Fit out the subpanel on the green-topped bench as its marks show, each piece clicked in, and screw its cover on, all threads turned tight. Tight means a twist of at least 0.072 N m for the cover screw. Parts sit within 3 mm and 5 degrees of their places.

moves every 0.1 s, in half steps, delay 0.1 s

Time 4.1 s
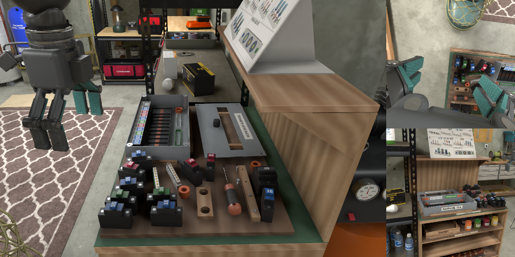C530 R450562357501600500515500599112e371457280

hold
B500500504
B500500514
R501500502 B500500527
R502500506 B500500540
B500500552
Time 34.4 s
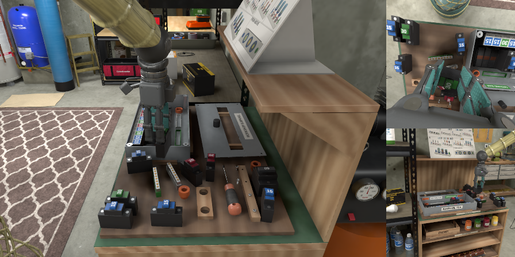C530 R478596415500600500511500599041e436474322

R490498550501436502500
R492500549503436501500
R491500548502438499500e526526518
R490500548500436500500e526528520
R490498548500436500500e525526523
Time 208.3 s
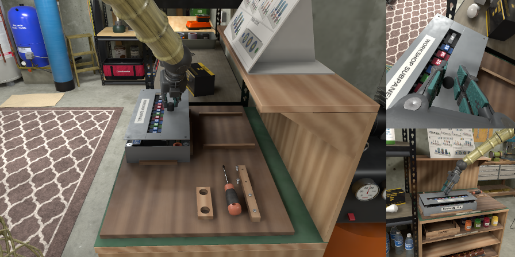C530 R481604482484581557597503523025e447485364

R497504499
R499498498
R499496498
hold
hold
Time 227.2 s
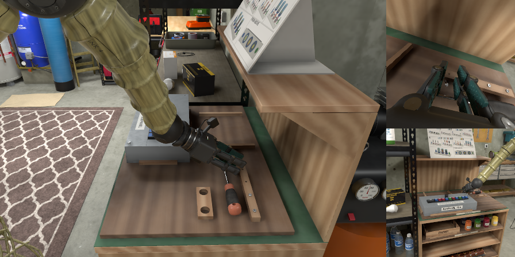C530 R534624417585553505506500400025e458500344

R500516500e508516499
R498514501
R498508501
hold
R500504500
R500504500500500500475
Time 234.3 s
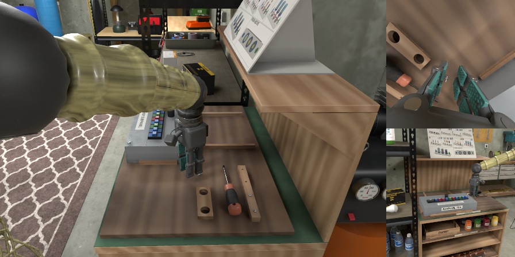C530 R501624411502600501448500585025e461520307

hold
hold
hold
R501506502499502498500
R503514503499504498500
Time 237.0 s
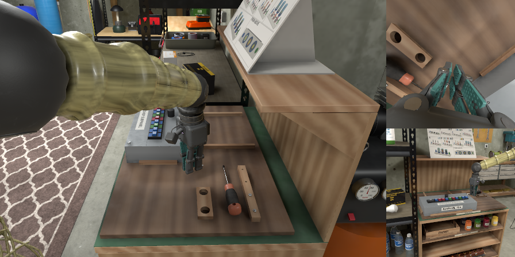C530 R502620412503600502451500587008e460519307

R495446580524534513500e504496518
R494456602531544516500e511506524
R493470613535550521500e516518528
R493480613535550526500e518524532
R492488615534550530500e521534535
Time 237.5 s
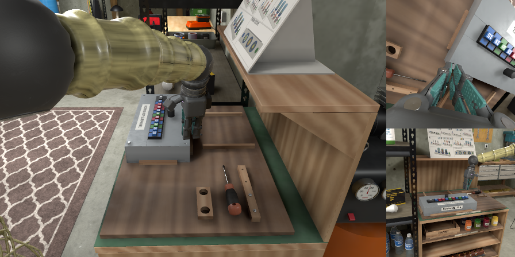C530 R501606434495597524483475595008e461518312

R493492617535550532500e522538537
R493496617534546535500e522542539
R490498616532544537500e522546545
R490500616529544541500e522554545
R492500615529542545500
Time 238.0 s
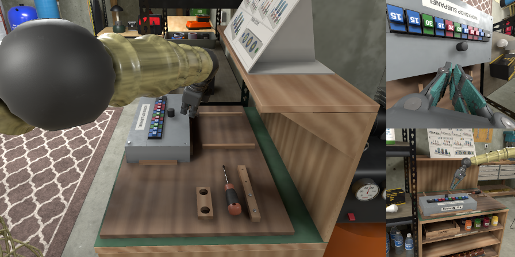C530 R499604465484582556535452580008e467527324

R492500615529538547500
R495500616528536549500
R493500617527534552500e519590559
R492502615528530554500
R491504613526528556500
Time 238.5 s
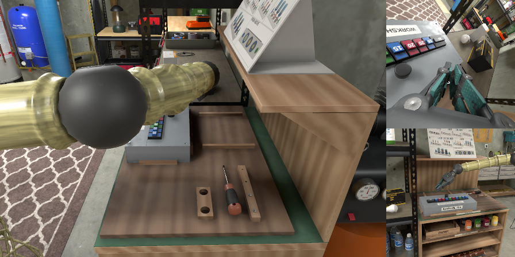C530 R497603493476559577575460553008e472544339

R494506608526524555500
R494508596522518550500e498610560
R495512574518512538500e493594551
R496512544511508524500e494558532
R499508522506504511500
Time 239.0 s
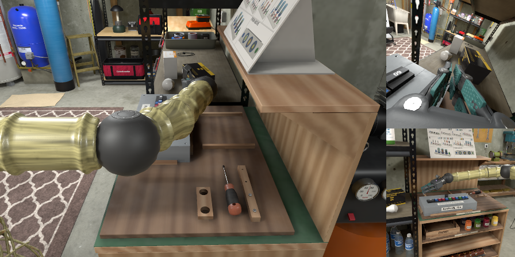C530 R495605522472527592595496530008e473570357

R496510508
hold
R498504501
R498502501
hold
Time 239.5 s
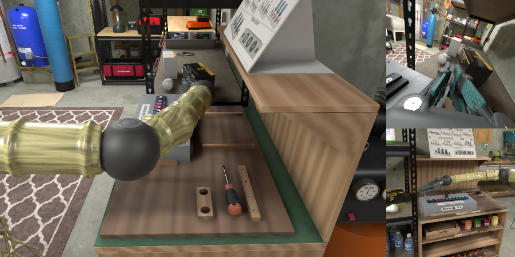C530 R495606525472523593596500528008e472574359

hold
R499502498
R499506498
R499508498
R498506501501500502500
R498504501
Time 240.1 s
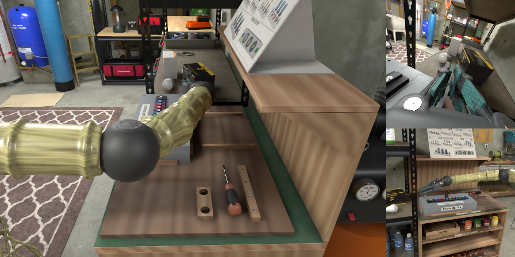C530 R495607524472523593596500528008e472575359

R498504501
hold
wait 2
R500500500
R501502502499500498500
R501504502
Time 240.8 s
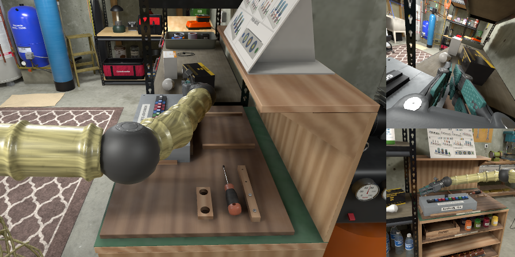C530 R495608524472523593596501528008e472576359

R498506501
R500508500
R500510500
R500514500
R500516500
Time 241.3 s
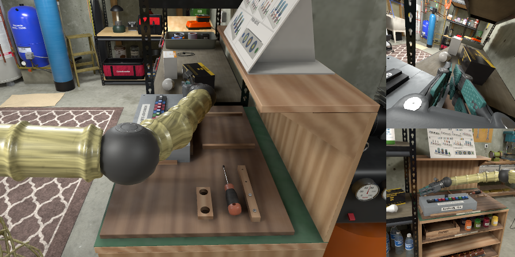C530 R495609524472523593596500529008e472577359

R500518500
hold
hold
R501510502
R501502502
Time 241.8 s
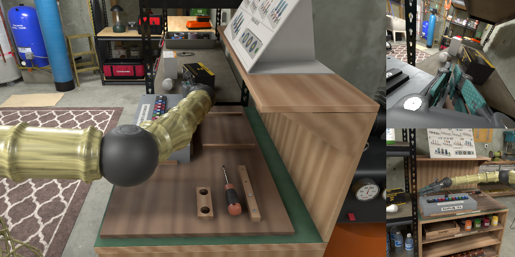C530 R495609524472522594596500529007e472578359

R501496502
R498492501
R496492501
R496496501
hold
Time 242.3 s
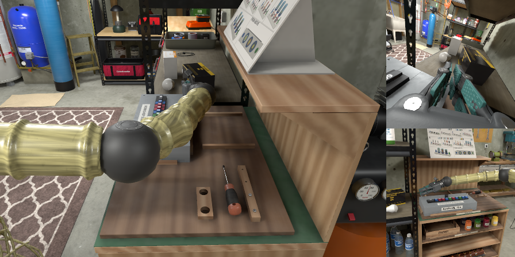C530 R495608524472523593596500528007e472575359

hold
R498498501
hold
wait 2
R498502501
R496502501501500502500
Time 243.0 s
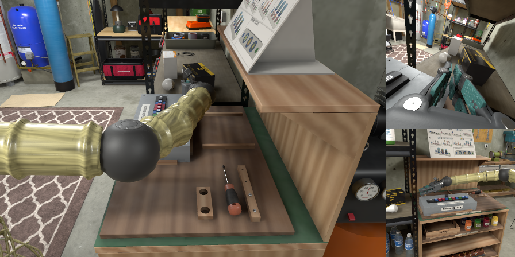C530 R495608525472523593596500528007e472575359

R496504501
R498506501
R500510500
R500512500
R498510501
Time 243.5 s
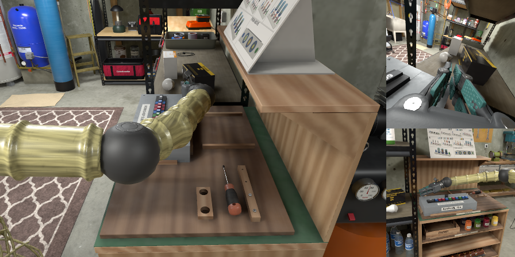C530 R494610525472523593596501528007e472576359

R498510501
hold
hold
hold
R499500498498500501510
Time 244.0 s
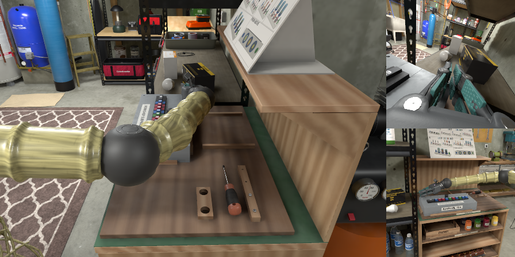C530 R494611525472523593596501528008e472578359

R499500498498500501507
hold
hold
hold
hold
R498486501
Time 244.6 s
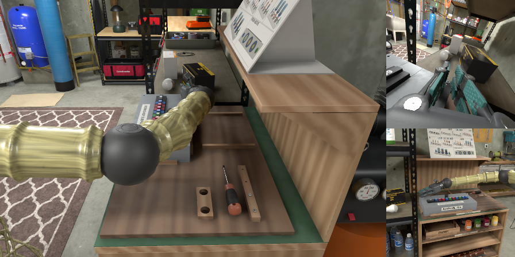C530 R494611525472523593596501528015e472577359

R499474498501500497500
R505470483499498485500e504474482
R509476467496494470500e505460473
R515482448492490454500e505446456
R521490433492486441500
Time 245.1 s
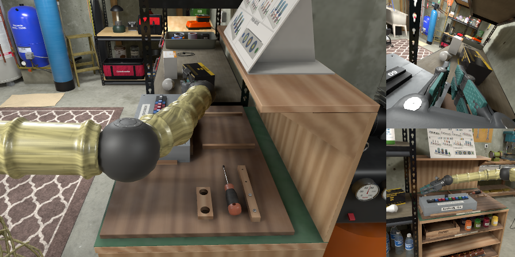C530 R495606521473527592595491530015e473571355

R523498426490482436500
R524494424488480436500
R522498424486478437500
R523500426484476438500
R524500424484472438500e493444456
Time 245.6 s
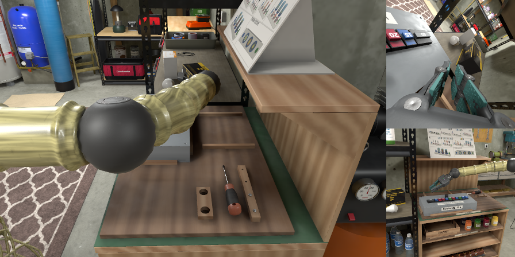C530 R501605503480546586574449544015e473554341

R524500424483470440510e492450458
R524502424482468443500e490454461
R524500426480466443500e489456464
R523502426479462446500
R524500426477462447500
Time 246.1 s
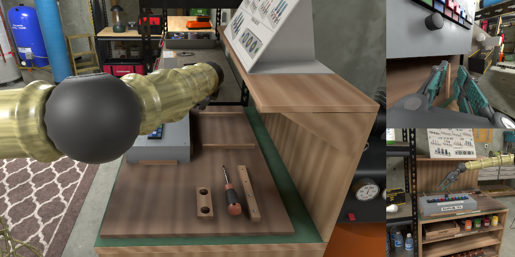C530 R508605480492568572516429569025e471541329

R522500424476460449500
R522500424474458452500e487466469
R524500424472456452500e489476468
R524502426471456455500e487476471
R524500426470454458500e486472473
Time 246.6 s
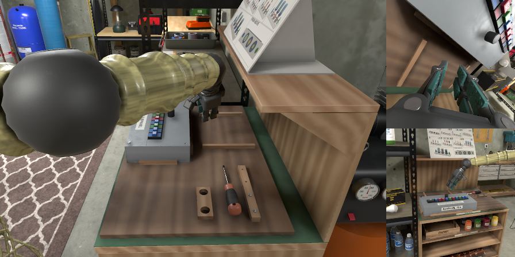C530 R515606459504583555458452577025e467532319

R521500427468452458500e487474475
R522498424467452461500e487476475
R522500424466452463500e487478475
R523500426465452466500e488480479
R524500426463452468500
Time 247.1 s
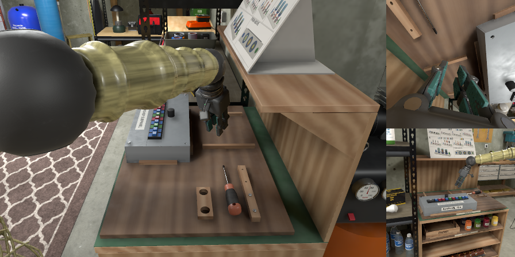C530 R521606438519592534417496555025e464526311

R524500424460450472500
R522500424459450474500
R523498426458450477500e488482483
R523498426457450479500e490486482
R524500424453450483500e488484485
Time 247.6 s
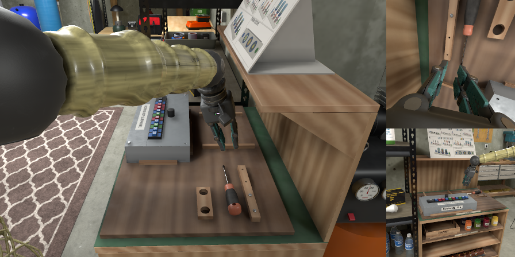C530 R528606420531594515405529513025e460520305

R524500424453450483500e487478488
R523500426452452485500e490484489
R522502424449452488500
R522508424449454493500
R522512424449454493500e492484496
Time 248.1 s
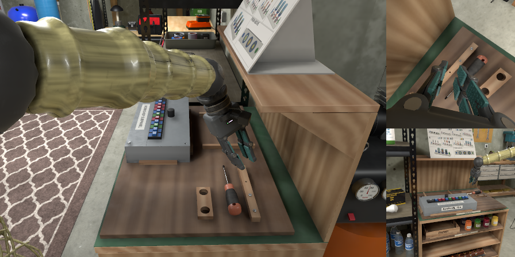C530 R535606397545589491421535451025e457516301

R523518426447456495500e495490498
R521528429448460497500e499494503
R517540445460470500500e503500509
R510546462471480502500e507506513
R504536482484488502500e508510512
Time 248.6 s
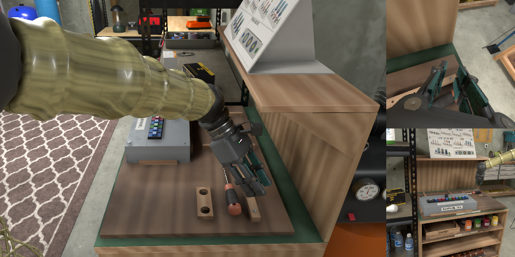C530 R541613377555578472448507415025e456514300

R501520496494496500500
R498508501
R499504503
hold
hold
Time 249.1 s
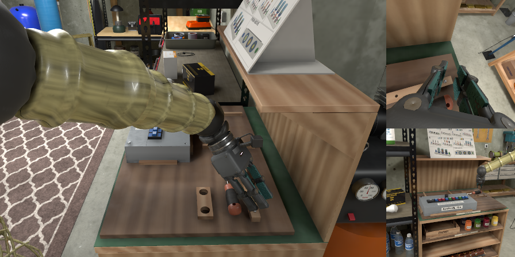C530 R542618375556577469452500412025e457515302

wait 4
R499498503
hold
hold
R498498501
hold
R501502502
R505508502
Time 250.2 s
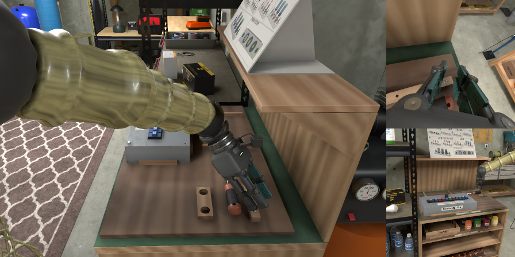C530 R542618375556577469452500412025e457515302

R505516502
R503524503
R501524502
R500516500
R500506500e503510497
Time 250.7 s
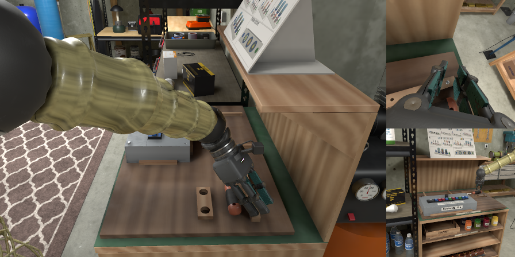C530 R543623375556577469452500412025e459517304

R500506500500500500475
hold
hold
hold
hold
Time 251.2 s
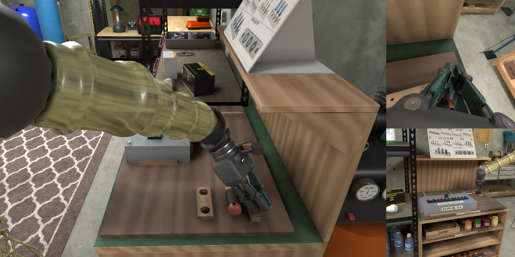C530 R543624376557577470452501412007e459518304

hold
R499492498
R499476498
R499446503
R494426506500498500500e483472487
R483426523500492500500e482472485
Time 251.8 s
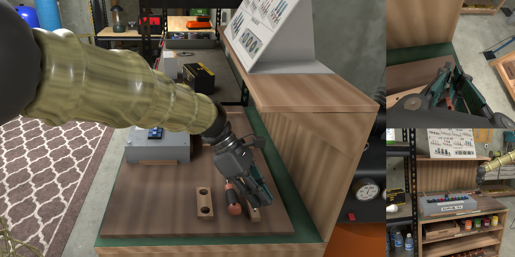C530 R543616375557577470452501412007e457515303

R470440540499486503500e485474493
R454458561499478504500e490476501
R439470579502470506500e491476505
R432478588502466506500e493478511
R432486588501466504500e497484516
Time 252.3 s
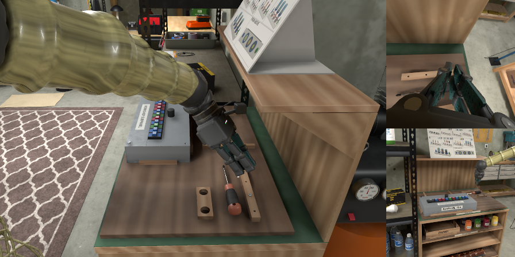C530 R533604388559578479467500406007e453508301

R432494590501466504500e501488521
R433498592503466501500e504488524
R430502591502464499500e506490528
R430502591502464499500e507492531
R430504591501466497500e508494535
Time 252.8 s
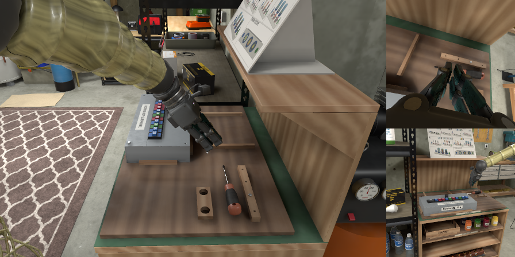C530 R513602414561579501502500400007e454504308

R435506587502468495500e510494539
R445510573502472495500e508498535
R458512555501478497500e508502529
R475512532501486497500
R488510515
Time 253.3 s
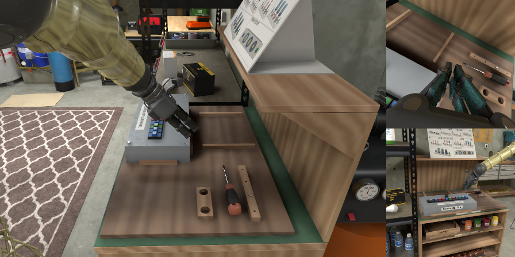C530 R499604433562577517526500404007e456503318

R495508504500498500500
R499502503
hold
hold
R500500500
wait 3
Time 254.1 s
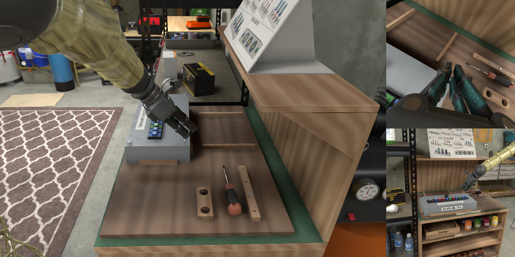C530 R498606434562576518528500404007e457503319

R502502499
R504504499
R502506499502500499500
R500506500
R498506501
hold
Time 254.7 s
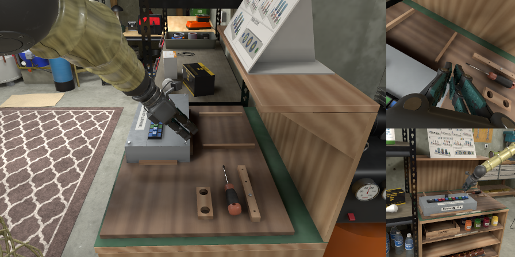C530 R499607434562576519528501404007e457504319

hold
hold
R499502503
R499502503498500501500
R499504503
R498506501
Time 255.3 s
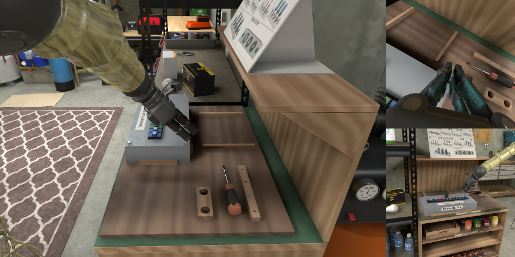C530 R499608434562576518528500404007e457504320

R498510501
R498510501
R500510500
R498508501e504510501
Re503508497
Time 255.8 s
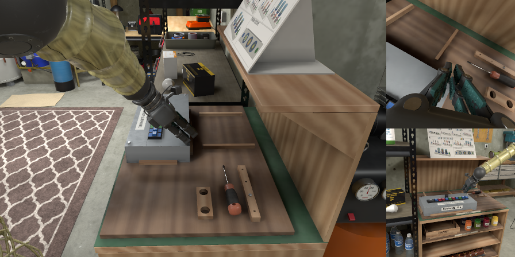C530 R498611434562576518528500404007e458505321

hold
hold
R498502501500500500510
R498502501500500500507
hold
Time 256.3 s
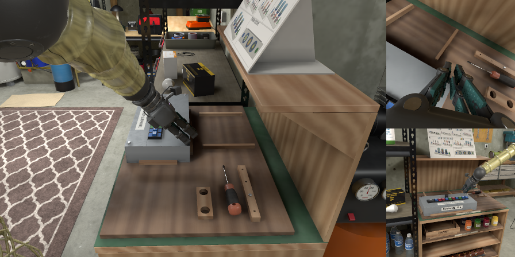C530 R498611434562576518528500404016e458506320

hold
hold
hold
R501488502
R502476499
R512470487
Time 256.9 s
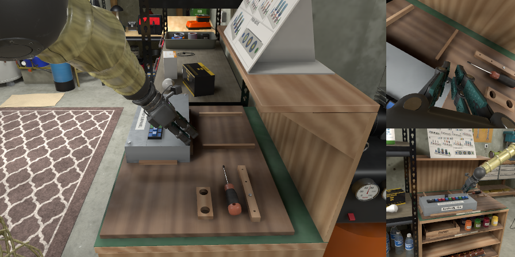C530 R499610434562576518528500404014e458506320

R526472472e488496462
R546480452e489506445
R564488435500500500510e487512433
R572492428e484516431
R573496425e483516434
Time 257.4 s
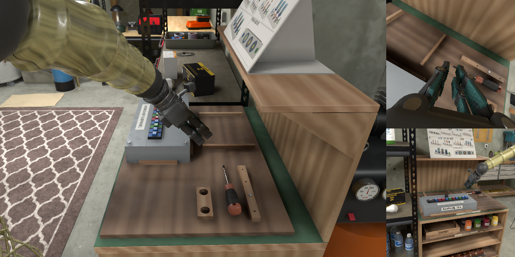C530 R510604422562576518528500404023e455505309

R573498425e484520438
R573500425e486524441
R573508425e488526447
R572516428e490526455
R565530432e495530463
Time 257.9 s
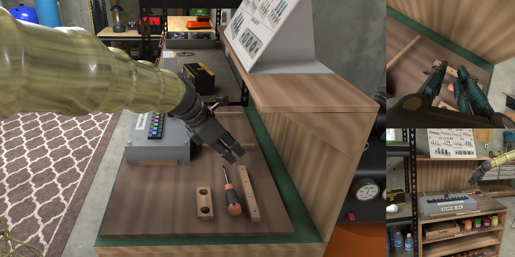C530 R530605402562577518528500404024e451511292

R556542442e501532474
R538548459
R522546477
R506534494
R501516502
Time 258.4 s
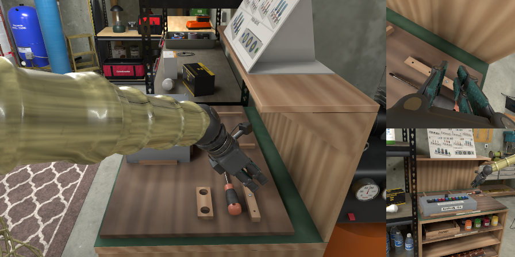C530 R542617390562577518528500404024e451518287

R497504503
R497502503
R497500503
hold
hold
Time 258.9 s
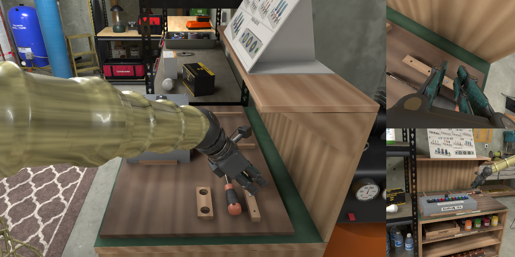C530 R541618390562576518528500404024e452519288

hold
R500500500
hold
R497492503
R499482503
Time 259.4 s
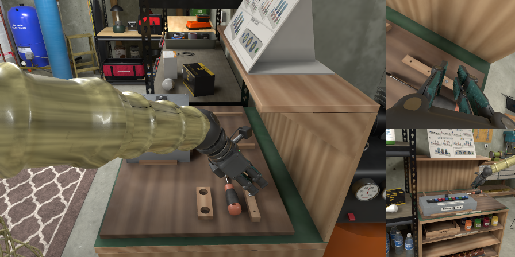C530 R542618390562576518528500404024e452519288

R501478502
R503486503e499502496
Re499502498
R503500501
hold
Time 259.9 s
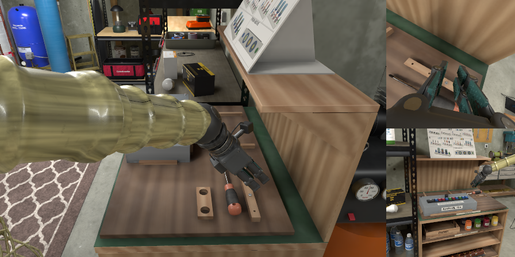C530 R542615390562576518528500404024e451518287

hold
hold
hold
R498500501
hold
hold
